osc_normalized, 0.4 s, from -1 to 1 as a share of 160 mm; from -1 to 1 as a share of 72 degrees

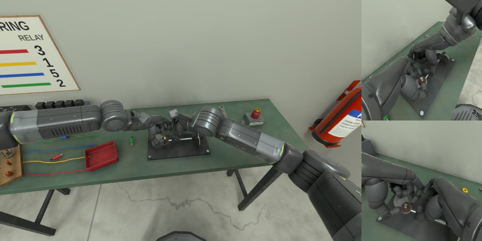R 488 52 908, -8 47 -88, 99 15 -1, 23, tips 18 21 106, 16 73 108, 6 44 74, -10 40 66, -22 39 60. L 448 72 923, -20 -40 -90, -90 43 0, 14, tips 17 -26 107, 18 -66 109, 7 -44 63, -10 -42 57, -22 -42 51. Head 2 45. Camera 85 3 1405, 69 2 -72, 3 -100 0

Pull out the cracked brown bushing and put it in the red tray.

[0.000, 0.000, 0.000, 0.000, 0.000, 0.000, 0.51, 0.000, 0.000, 0.000, 0.000, 0.000, 0.000, 0.000, 0.000, 0.000, 0.000, 0.000, 0.000, 0.000, 0.000, 0.000, -0.002, 0.003, -0.031, 0.000, 0.000, 0.000, 0.74, 0.000, 0.000, 0.000, 0.000, 0.001, -0.006, 0.000, 0.001, 0.043, 0.001, 0.006, 0.032, 0.000, 0.004, 0.023, 0.000, 0.000]
